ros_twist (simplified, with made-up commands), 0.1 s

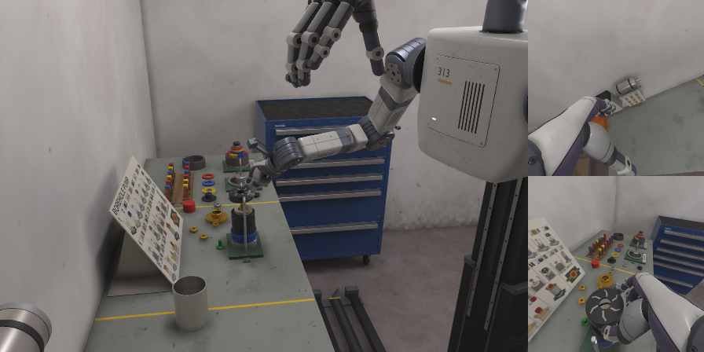R 389 -539 998, 48 -13 -87, -26 -97 0, 41, tips 15 10 124, 15 87 126, 6 45 63, -10 42 56, -22 41 51. L 531 191 1496, 0 0 -100, -100 0 0, 96, tips 15 12 123, 21 -106 124, 4 -106 125, -13 -107 122, -28 -104 102. Base. Camera 823 665 1589, -35 -85 -39, -92 38 -1

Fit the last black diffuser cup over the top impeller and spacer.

right_twist: {linear: {x: -0.017, y: 0.009, z: -0.021}, angular: {x: -0.09, y: -0.17, z: 0.00}}
right_gripper: {position: 0.025}
right_thumb: {thumb_x: 0.000, thumb_y: 0.000, thumb_z: 0.000}
right_index: {index_x: 0.000, index_y: 0.000, index_z: 0.000}
right_middle: {middle_x: 0.000, middle_y: 0.000, middle_z: 0.000}
right_ring: {ring_x: 0.000, ring_y: 0.000, ring_z: 0.000}
right_little: {little_x: 0.000, little_y: 0.000, little_z: 0.000}
left_twist: {linear: {x: 0.000, y: 0.000, z: 0.000}, angular: {x: 0.00, y: 0.00, z: 0.00}}
left_gripper: {position: 0.096}
left_thumb: {thumb_x: 0.000, thumb_y: 0.000, thumb_z: 0.000}
left_index: {index_x: 0.000, index_y: 0.000, index_z: 0.000}
left_middle: {middle_x: 0.000, middle_y: 0.000, middle_z: 0.000}
left_ring: {ring_x: 0.000, ring_y: 0.000, ring_z: 0.000}
left_little: {little_x: 0.000, little_y: 0.000, little_z: 0.000}
cmd_vel: {linear: {x: 0.000, y: 0.000}, angular: {z: 0.00}}
